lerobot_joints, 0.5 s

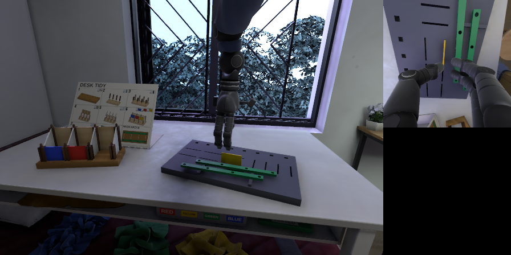R joints 106 52 -127 89 -67 11 -54, 789 -507 105, -3 0 -100, -100 2 3, 14, tips 0 -19 176, 15 18 178, -15 17 178. Torso joints 728. Base. Camera 147 -626 367, 89 34 -31, 36 -93 1
{"j1.pos": 106.0, "j2.pos": 52.0, "j3.pos": -127.3, "j4.pos": 88.8, "j5.pos": -67.1, "j6.pos": 11.1, "j7.pos": -53.6, "grip.pos": 9, "thumb_x.pos": 0.0, "thumb_y.pos": -18.8, "thumb_z.pos": 176.1, "index_x.pos": 15.2, "index_y.pos": 18.2, "index_z.pos": 177.9, "middle_x.pos": -15.2, "middle_y.pos": 17.4, "middle_z.pos": 177.6, "t1.pos": 727.6, "forward.pos": 0.0, "left.pos": 0.0, "turn_left.pos": 0.0}

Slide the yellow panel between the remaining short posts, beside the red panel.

{"j1.pos": 102.9, "j2.pos": 53.1, "j3.pos": -124.2, "j4.pos": 85.7, "j5.pos": -68.0, "j6.pos": 9.8, "j7.pos": -55.9, "grip.pos": 9, "thumb_x.pos": 0.0, "thumb_y.pos": -18.9, "thumb_z.pos": 176.1, "index_x.pos": 15.2, "index_y.pos": 18.3, "index_z.pos": 177.8, "middle_x.pos": -15.2, "middle_y.pos": 17.5, "middle_z.pos": 177.5, "t1.pos": 727.7, "forward.pos": 0.0, "left.pos": 0.0, "turn_left.pos": 0.0}
